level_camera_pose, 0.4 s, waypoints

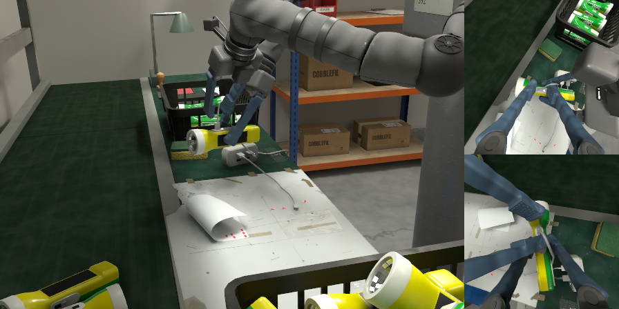R -24 346 1044, -46 84 -29, -54 0 84, 27. L -40 277 1031, -30 84 46, 84 1 54, 24. Camera 456, -1 35 94, 100 3 0
R494586511454584471446500584027 L490569508470584546584501554024

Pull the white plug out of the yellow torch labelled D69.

R494586511454584471446500584000 L490575509472586543585501553024
